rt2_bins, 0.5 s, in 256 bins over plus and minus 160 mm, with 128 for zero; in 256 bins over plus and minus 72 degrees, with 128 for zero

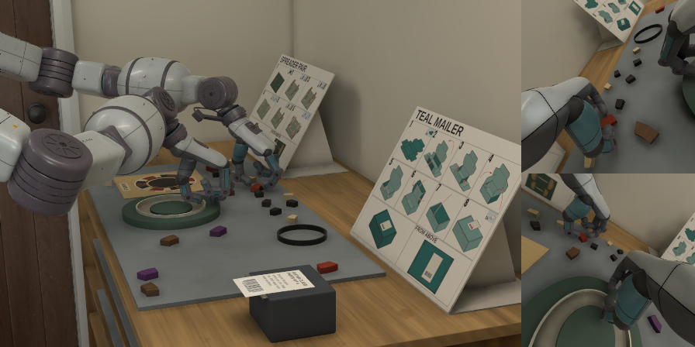R 696 115 921, -2 0 -100, 100 6 -2, 5, tips 24 40 133, 27 76 136, 9 55 92. L 829 268 908, 0 1 -100, -83 56 0, 14, tips 24 -34 133, 26 -82 135, 8 -54 93. Base. Camera 610 -1756 1506, 11 96 -27, 99 -12 -2

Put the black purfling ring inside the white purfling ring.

0 163 103 153 128 127 149 246 128 128 128 128 128 128 128 128 128 128 128 128 128 128 128 225 128 128 128 128 128 128 128 128 128 128 128 128
